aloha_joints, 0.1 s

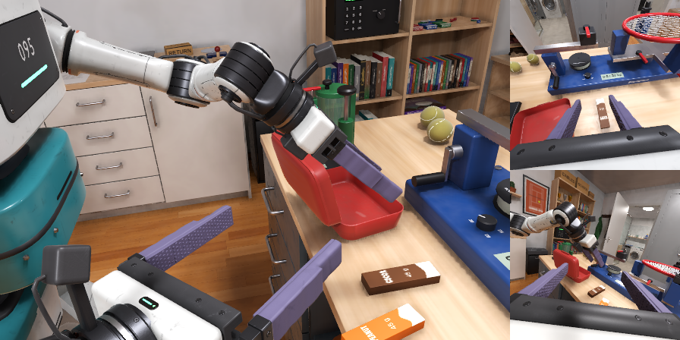R joints -28 24 28 137 -83 50 -57, 403 -214 238, 74 67 -7, 67 -73 7, 128. L joints 66 4 -69 91 -158 89 71, 596 -58 184, 72 -9 -69, -5 -100 8, 66. Torso joints 334. Camera 354 -544 500, 10 87 -48, 98 -16 -8
[1.150, 0.075, -1.207, 1.595, -2.762, 1.558, 1.234, 0.52, -0.490, 0.417, 0.496, 2.392, -1.446, 0.877, -0.988, 1.00, 0.334]

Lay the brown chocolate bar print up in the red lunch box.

[1.219, -0.003, -1.372, 1.430, -2.663, 1.480, 1.342, 0.52, -0.491, 0.416, 0.494, 2.390, -1.445, 0.878, -0.992, 1.00, 0.336]
